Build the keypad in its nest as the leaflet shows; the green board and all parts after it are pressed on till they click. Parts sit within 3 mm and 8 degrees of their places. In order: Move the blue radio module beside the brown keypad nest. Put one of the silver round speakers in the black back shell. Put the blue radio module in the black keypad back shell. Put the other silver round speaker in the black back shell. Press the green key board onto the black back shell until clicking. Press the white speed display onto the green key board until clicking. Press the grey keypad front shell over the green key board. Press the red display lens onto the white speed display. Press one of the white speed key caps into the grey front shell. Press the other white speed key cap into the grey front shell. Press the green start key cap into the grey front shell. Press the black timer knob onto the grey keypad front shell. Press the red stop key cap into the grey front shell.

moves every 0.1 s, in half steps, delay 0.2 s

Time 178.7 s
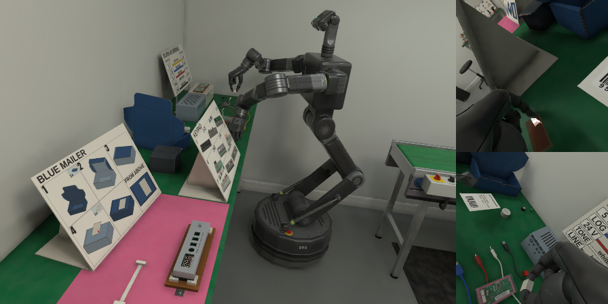C526 R522633731500600500405500470005t515532624i516559626m506545563r490543556l478542551e575610807 L521679639501600500533500594047t515494625i515409626m507457569r490458560l479461555e562591605

L502478498i500504500m500500503r500500502l500500502
L500470498500508502500i500504500m500500502r500500502
L498472498500524502500r500500502
L500482496500536500500l500500502
L500488498500540500500r500501501
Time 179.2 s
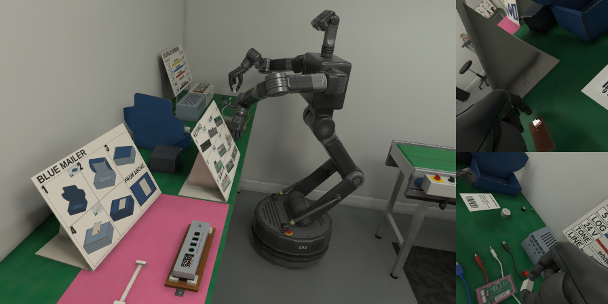C526 R522633731500600500405500470005t515532624i516559626m506545563r490543556l478542551e575610807 L521675639500600500539500592047t515495625i515411625m507456574r490459564l478461558e563588603

L502492498500540500500
L502494500500542500500r500501501
L502492500500540500500l501500500
L502494500500540500500
L502494500500540500500
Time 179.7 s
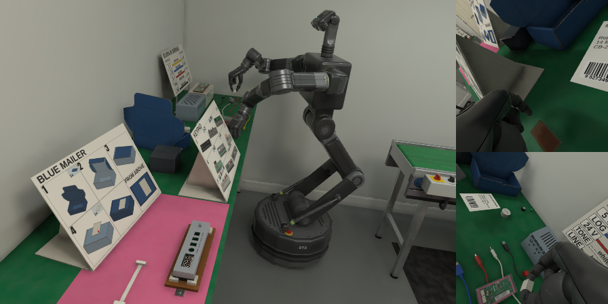C526 R522633731500600500405500470005t515532624i516559626m506545563r490543556l478542551e575610807 L521673639500600500566500575047t515495625i515411625m507456574r490460566l478461559e566584597

L502494498502542500500
L502494498502538500500e525500466
L502492498500530500500e523508468
L502494500500518500500
hold
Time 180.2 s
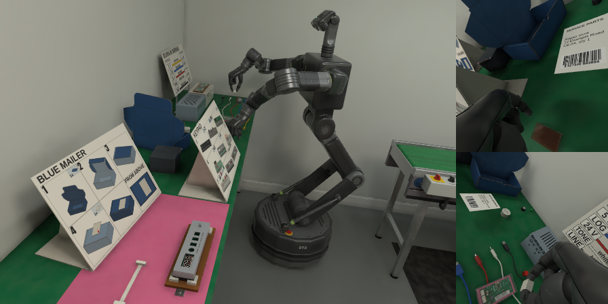C526 R522633730500600500405500470005t515532624i516559626m506545563r490543556l478542551e575610807 L521672639501600500587500549047t515495625i515411625m507456574r490460566l479461559e571583589

hold
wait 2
L502498500t500502500i500497500
Lt500507500i500492500
Lt500512499i500487499
Lt500514498
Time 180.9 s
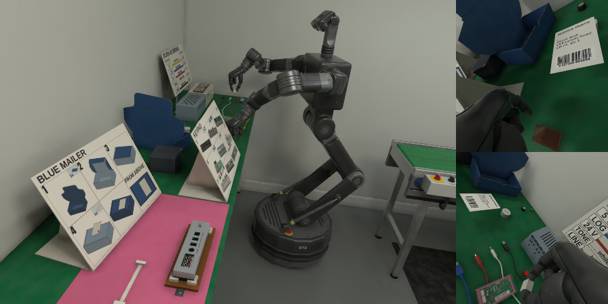C526 R522633730500600500405500470005t515532624i516559626m506545563r490543556l478542551e575610807 L521672639501600500590500544051t515498625i515408625m507456574r490460566l479461559e572583588

Li500491498
Lt500506499
hold
hold
hold
